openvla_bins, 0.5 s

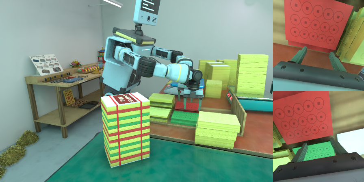R 352 106 1086, 1 97 25, 94 7 -33, 76. L 352 62 1242, 2 96 29, -94 -8 33, 75. Base. Camera 464, -2 -96 -27

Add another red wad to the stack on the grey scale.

132 132 141 128 128 128 176 124 139 120 128 128 128 174 128 128 128
